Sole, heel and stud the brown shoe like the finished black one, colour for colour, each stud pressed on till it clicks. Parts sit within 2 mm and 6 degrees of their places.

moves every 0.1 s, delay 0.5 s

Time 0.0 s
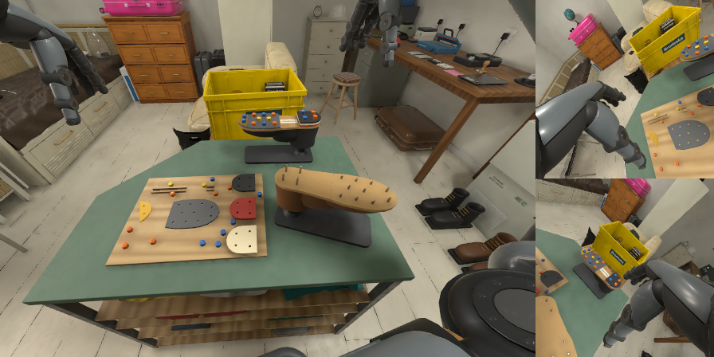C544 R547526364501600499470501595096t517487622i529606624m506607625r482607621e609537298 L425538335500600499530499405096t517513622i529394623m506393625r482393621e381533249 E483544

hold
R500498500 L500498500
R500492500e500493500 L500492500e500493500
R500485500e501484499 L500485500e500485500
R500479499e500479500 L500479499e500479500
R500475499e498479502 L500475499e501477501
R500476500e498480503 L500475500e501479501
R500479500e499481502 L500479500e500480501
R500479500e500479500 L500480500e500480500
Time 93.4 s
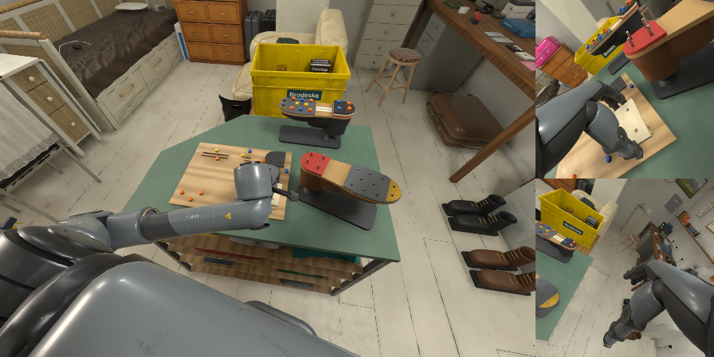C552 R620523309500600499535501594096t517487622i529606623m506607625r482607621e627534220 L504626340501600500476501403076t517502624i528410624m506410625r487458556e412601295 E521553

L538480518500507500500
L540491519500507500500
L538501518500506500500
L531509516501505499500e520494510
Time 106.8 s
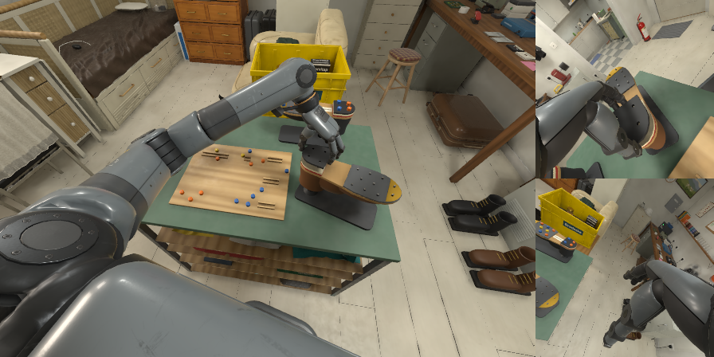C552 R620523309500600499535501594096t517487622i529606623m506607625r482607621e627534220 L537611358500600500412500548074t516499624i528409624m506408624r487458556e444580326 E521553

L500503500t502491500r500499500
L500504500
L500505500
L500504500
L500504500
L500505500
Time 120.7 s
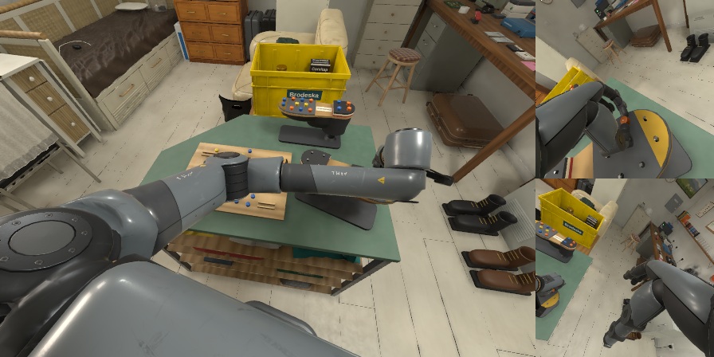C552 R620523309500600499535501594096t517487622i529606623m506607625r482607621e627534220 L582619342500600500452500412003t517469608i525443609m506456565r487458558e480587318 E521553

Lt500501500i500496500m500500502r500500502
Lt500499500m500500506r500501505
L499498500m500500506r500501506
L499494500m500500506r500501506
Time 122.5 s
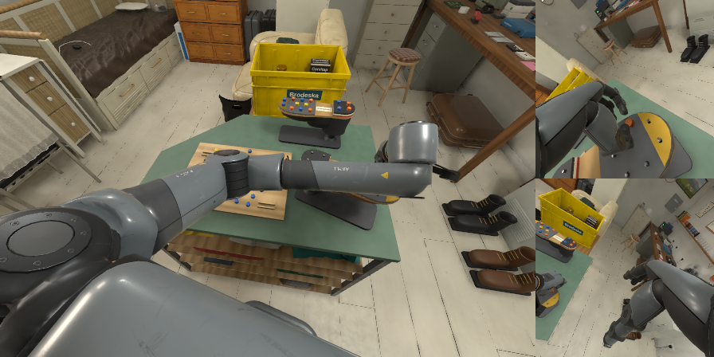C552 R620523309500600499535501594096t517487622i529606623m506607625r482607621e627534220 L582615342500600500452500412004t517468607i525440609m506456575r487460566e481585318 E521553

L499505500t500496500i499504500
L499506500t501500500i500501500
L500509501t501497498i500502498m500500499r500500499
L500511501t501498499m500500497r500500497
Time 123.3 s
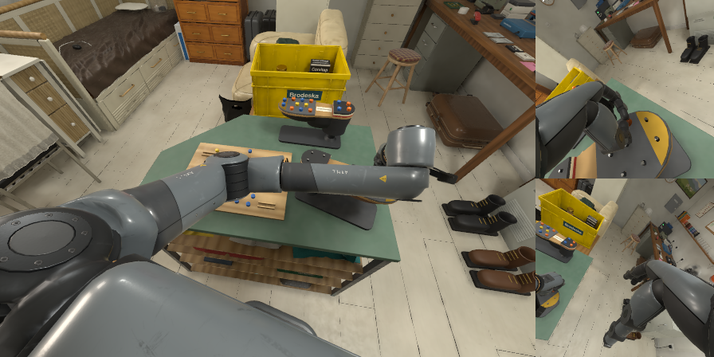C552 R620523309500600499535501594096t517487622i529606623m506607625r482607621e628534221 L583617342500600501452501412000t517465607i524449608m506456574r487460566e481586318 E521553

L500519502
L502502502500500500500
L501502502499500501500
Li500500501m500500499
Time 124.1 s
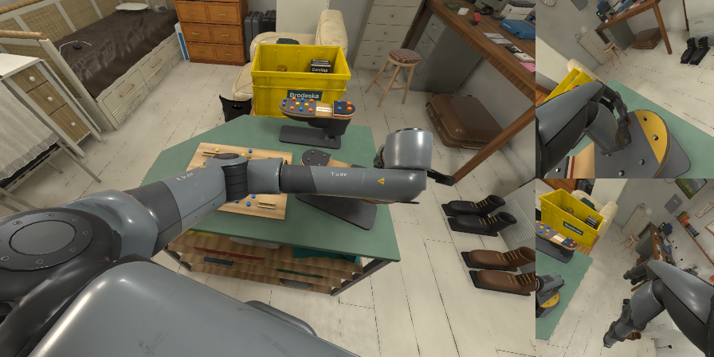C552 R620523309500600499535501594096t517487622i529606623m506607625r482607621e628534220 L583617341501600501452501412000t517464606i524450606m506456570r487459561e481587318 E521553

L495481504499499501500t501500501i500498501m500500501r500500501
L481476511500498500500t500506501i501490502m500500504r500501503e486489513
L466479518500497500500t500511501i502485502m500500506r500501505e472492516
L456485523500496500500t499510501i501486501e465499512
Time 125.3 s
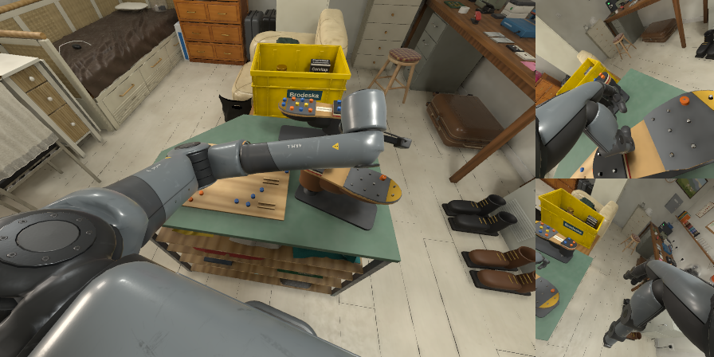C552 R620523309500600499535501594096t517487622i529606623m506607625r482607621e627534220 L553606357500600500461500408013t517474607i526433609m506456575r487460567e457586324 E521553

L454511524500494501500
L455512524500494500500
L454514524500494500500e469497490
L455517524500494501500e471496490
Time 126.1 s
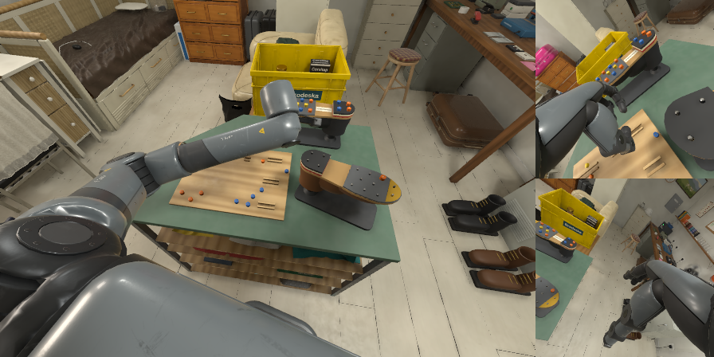C552 R620523309500600499535501594096t517487622i529606623m506607625r482607621e627534220 L512615378500600499478499402013t517475607i526433609m506456575r487460567e426588317 E521553

L462531520501495500500e488503489
L466536518501495500500e492506490
L471538515500496500500e496507492
L480537510500497500500
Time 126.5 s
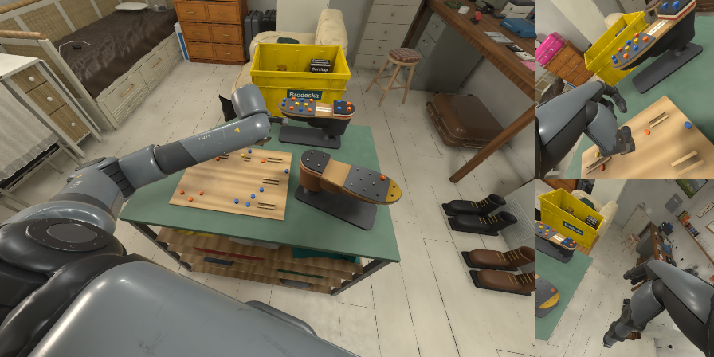C552 R620523309500600499535501594096t517487622i529606623m506607625r482607621e627534220 L493624388499600499487499401013t517475607i526433609m506456575r487460567e416587312 E521553

L487535506
L494528503500499501500
L498519501
L499510500501499500500
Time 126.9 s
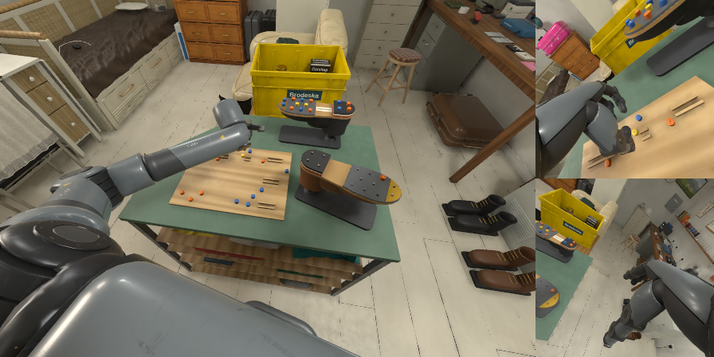C552 R620523309500600499535501594096t517487622i529606623m506607625r482607621e627534220 L478639396500600499494499400013t517475607i526433609m506456575r487460567e412589307 E521553

hold
hold
hold
hold
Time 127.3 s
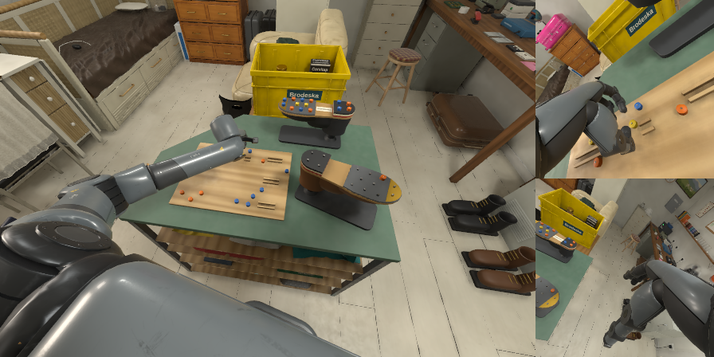C552 R620523309500600499535501594096t517487622i529606623m506607625r482607621e627534220 L474652398499600498496498400013t517475607i526433609m506456575r487460567e414593306 E521553

L501502499500501500500
L503503499501501499500
L502504499
L500505499
L500506500
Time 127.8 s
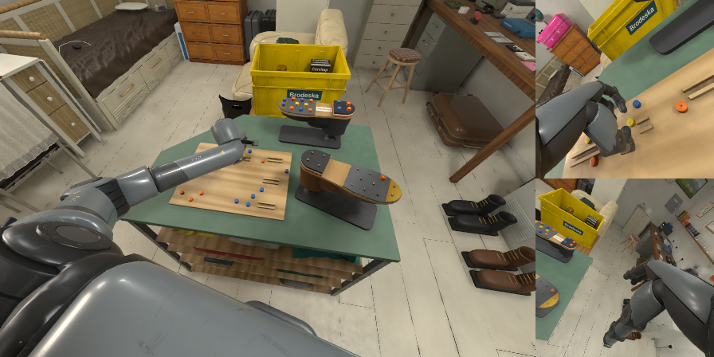C552 R620523309500600499535501594096t517487622i529606623m506607625r482607621e627534220 L474653398499600499496499400013t517475607i526433609m506456575r487460567e414593305 E521553

L501505500
L500505500
L500506500
L500500500
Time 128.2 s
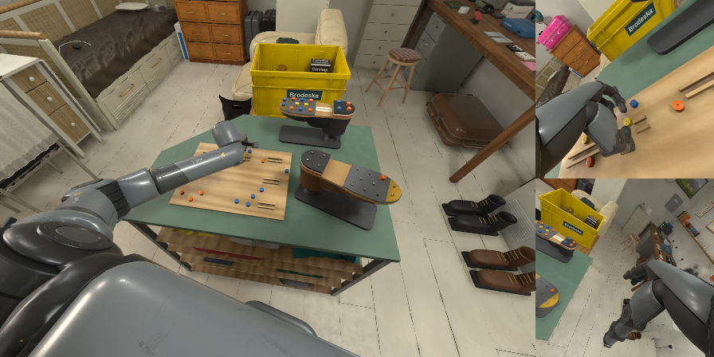C552 R620523309500600499535501594096t517487622i529606623m506607625r482607621e627534220 L474655397500600500496500400013t517475607i526433609m506456575r487460567e414594305 E521553

Lt500500501
hold
hold
hold
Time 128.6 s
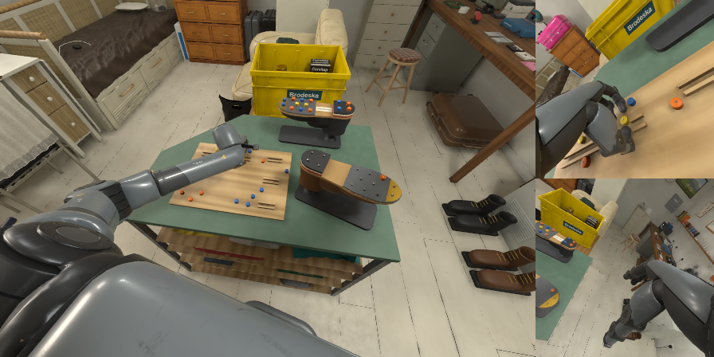C552 R620523309500600499535501594096t517487622i529606623m506607625r482607621e627534220 L475656398500600500496500400013t517475607i526433608m506456575r487460567e415595305 E521553

hold
hold
Lt500495500i500505500
hold
L499500500
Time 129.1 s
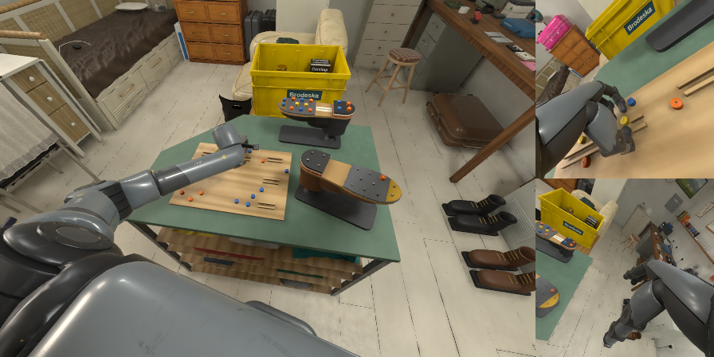C552 R620523309500600499535501594096t517487622i529606623m506607625r482607621e627534220 L475656398500600500496500400013t517474608i526433609m506456575r487460567e415595305 E521553

Li500505500
Li500505500
L500501500t500499500i500505500
Lt499500500i500500501
Lt500500499i500501499m500500499r500500499
L500502500t501498499i500503498m500500497r500500497
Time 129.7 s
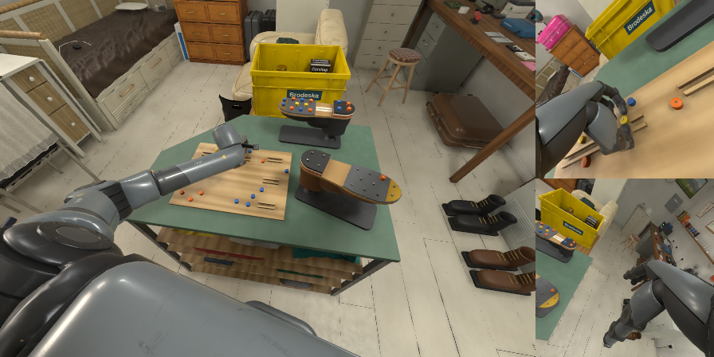C552 R620523309500600499535501594096t517487622i529606623m506607625r482607621e627534220 L474656398500600500496500400006t517470607i525438609m506456575r487460567e415595304 E521553

Lt501498499
Lt501496499i500504499m500500497r500500497
Lm500500497r500500497
Lm500500497r500500497
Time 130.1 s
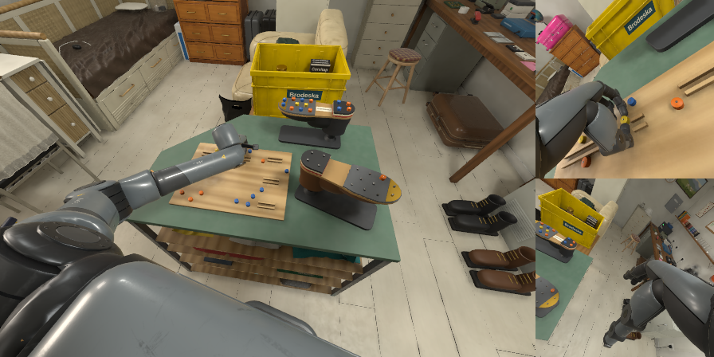C552 R620523309500600499535501594096t517487622i529606623m506607625r482607621e627534220 L475656398500600500496500400004t517470607i525441609m506456575r487460567e415595305 E521553

Lm500500497r500500497
hold
Lm500500497r500499498
L500500500
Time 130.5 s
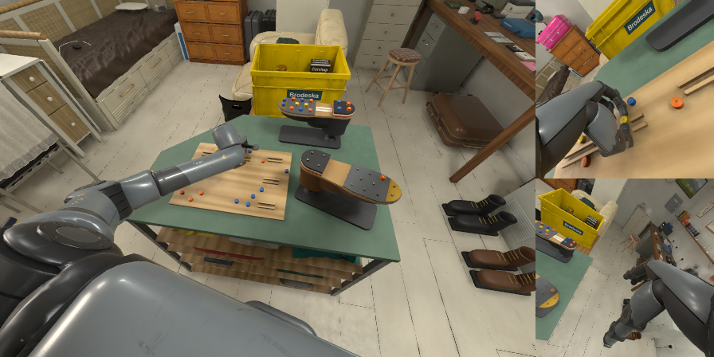C552 R620523309500600499535501594096t517487622i529606623m506607625r482607621e627534220 L475656398500600500496500400003t517469607i525443608m506456571r487460563e415595305 E521553

L500493500
L501483500
L504469497
L509459494500501500500m500499499r500499499
L517454490500502500500
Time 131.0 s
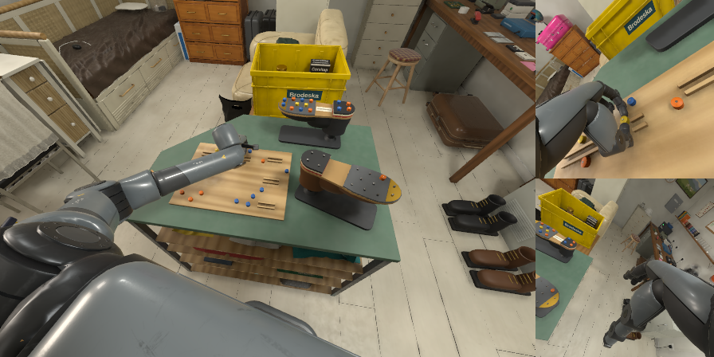C552 R620523309500600499535501594096t517487622i529606623m506607625r482607621e627534220 L475656398500600500496500400003t517469607i525443608m506456567r487459559e415595305 E521553

L524456486499502500500
L529461482499502500500e504491510
L533465480500502500500
L536469478500502500500
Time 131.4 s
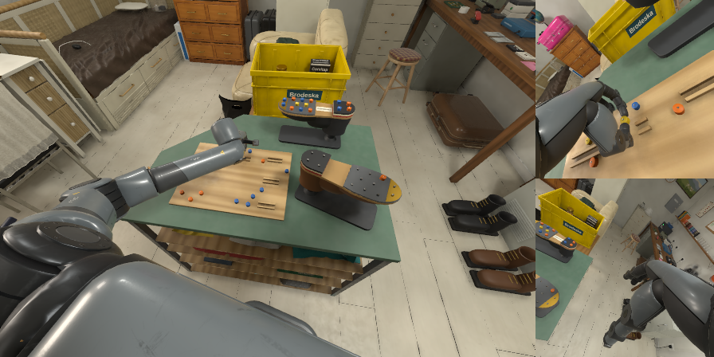C552 R620523309500600499535501594096t517487622i529606623m506607625r482607621e627534220 L476647397500600500496500400003t517469607i525443609m506456566r487459559e413592305 E521553

L538472476499502500500
L540475475499503500500
L541478475500503500500
L542480475500502500500e527500514
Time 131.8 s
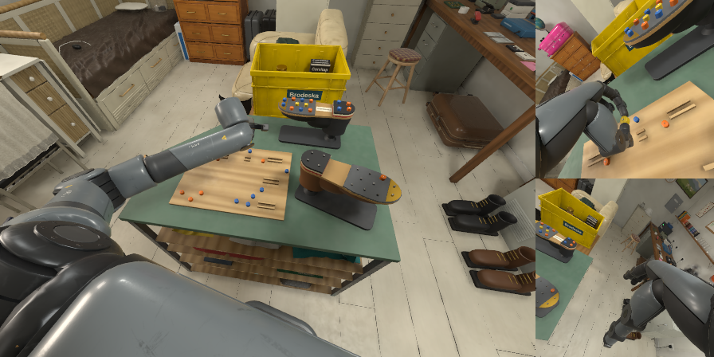C552 R620523309500600499535501594096t517487622i529606623m506607625r482607621e627534220 L487628390500600500492500400004t517469607i525443609m506455565r487458558e414588309 E521553

L543482474499502500500e530499514
L543485474499503500500e532500513
L543487473500503500500e534500511
L544488473500503500500
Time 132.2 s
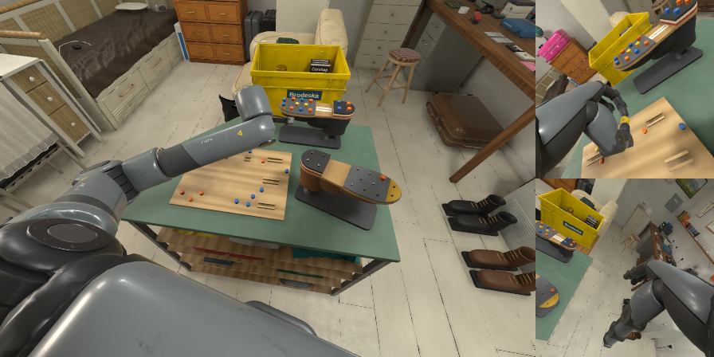C552 R620523309500600499535501594096t517487622i529606623m506607625r482607621e627534220 L504616379500600500489500401004t517469607i525443609m506455565r487458558e423589315 E521553

L544490473
L544493472500502500500
L544494472500503500500
L545496472500503500500e539495501
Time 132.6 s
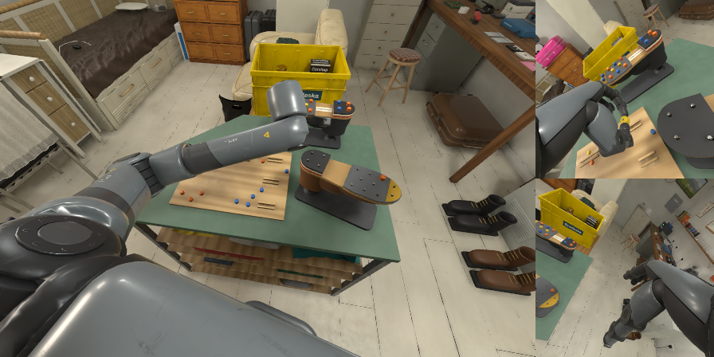C552 R620523309500600499535501594096t517487622i529606623m506607625r482607621e627534220 L523609368500600500485500401004t517469607i525443609m506455565r487458558e437589320 E521553

L545499473500502499500e539494499
L543504473500502499500e538496495
L542508473500502500500e537497492
L537513477e531499491
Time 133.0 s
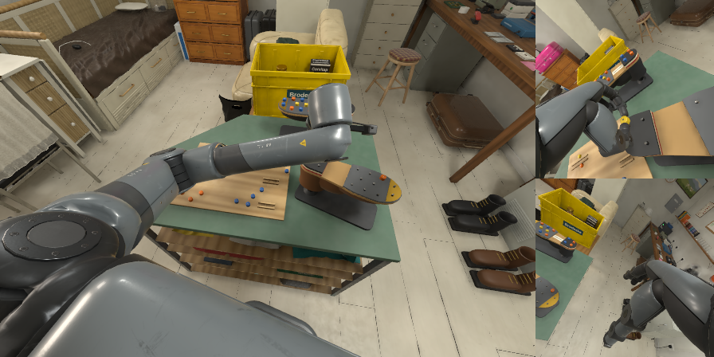C552 R620523309500600499535501594096t517487622i529606623m506607625r482607621e627534220 L543605356500600500481500402004t517469607i525443609m506455565r487458558e455589323 E521553

L530518482500501499500e522499493
L519519488500501499500e511495499
L509518494e503495501
L503513498
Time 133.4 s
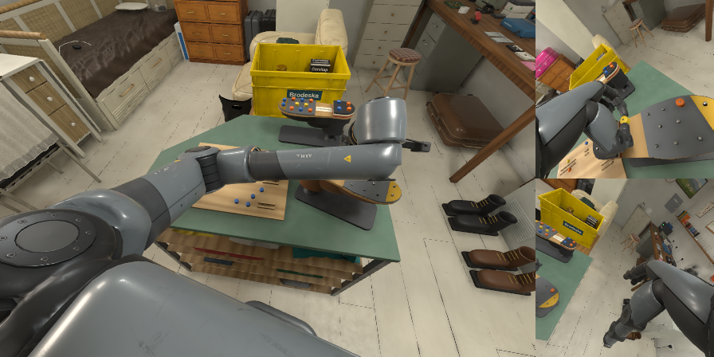C552 R620523309500600499535501594096t517487622i529606623m506607625r482607621e627534220 L562606344500600500478500402004t517469607i525443609m506455565r487458558e473587321 E521553

hold
hold
hold
hold
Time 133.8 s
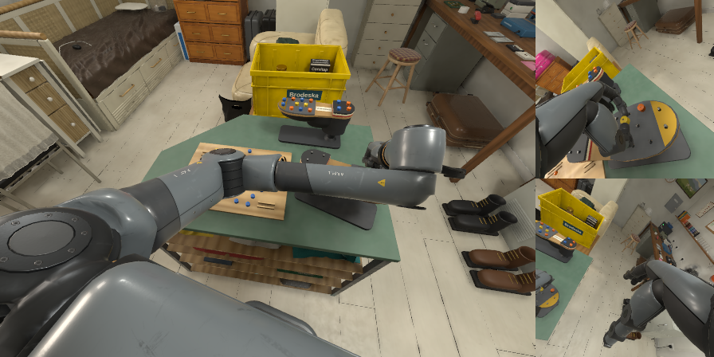C552 R620523309500600499535501594096t517487622i529606623m506607625r482607621e627534220 L574613337500600500477500403004t517469607i525443609m506455565r487458558e479585319 E521553

L499503501
L499505501
L499506500
L499505500
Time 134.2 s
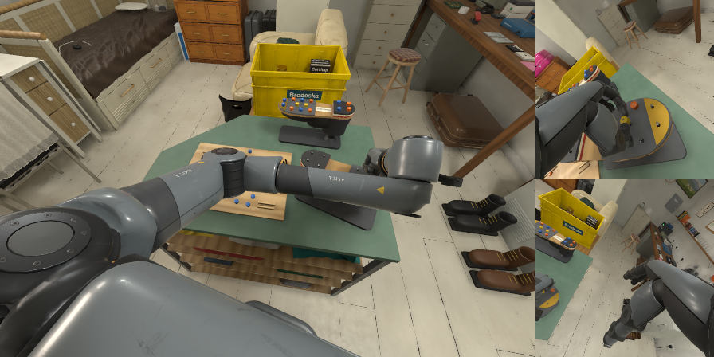C552 R620523309500600499535501594096t517487622i529606623m506607625r482607621e627534220 L574616337500600500477500403004t517469607i525443609m506455565r487458558e479585319 E521553

L499505500
L500504500
L500502500
hold
hold
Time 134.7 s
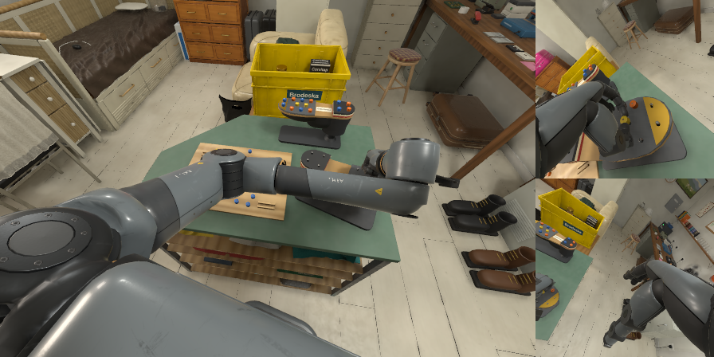C552 R620523309500600499535501594096t517487622i529606623m506607625r482607621e627534220 L574618337500600500477500403004t517469607i525443609m506455565r487458558e478586319 E521553

Lt500498500i500502499
Lt500499500i500501500
Lt500501500i500499500
Lt500502500i500498500
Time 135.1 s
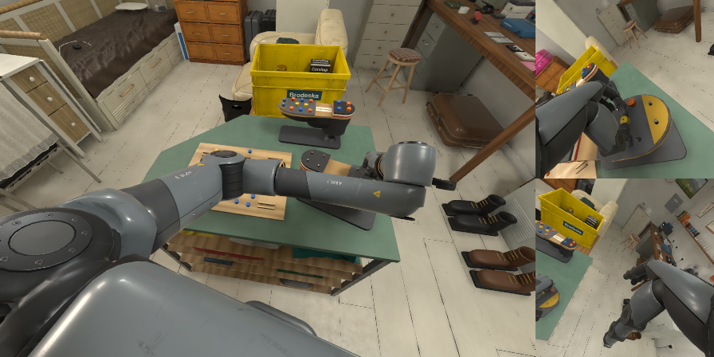C552 R620523309500600499535501594096t517487622i529606623m506607625r482607621e627534220 L574619337500600500477500403004t517469607i525443609m506455565r487458558e478587319 E521553

Lt500503500i500497500
Lt500503500i500497500
Lt500501500i500496500m500500502r500501502
Lt500499500m500501505r500501505
L500498500m500501507r500502506
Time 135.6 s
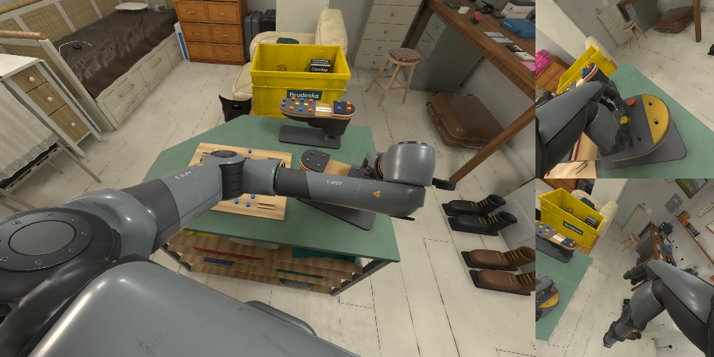C552 R620523309500600499535501594096t517487622i529606623m506607625r482607621e627534220 L574619337500600500477500403005t517470607i525442609m506455565r487458558e478587319 E521553

L500494500m500501507r500501505
L500492499t500499500r500501504
L500491498
L500493498m500500501
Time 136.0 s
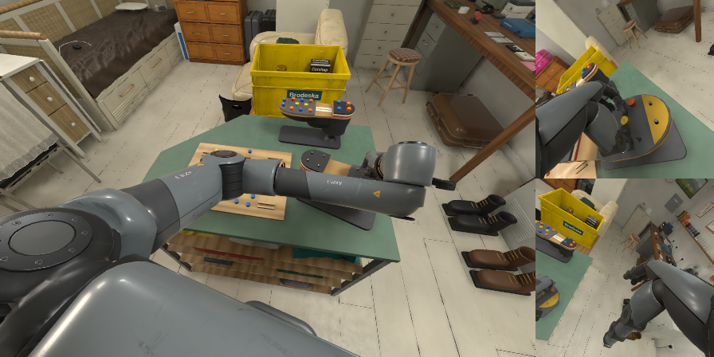C552 R620523309500600499535501594096t517487622i529606623m506607625r482607621e627534220 L574619337500600500477500403010t517473607i525438609m506455566r487458559e478587319 E521553

hold
hold
hold
Lt500496500i499505500
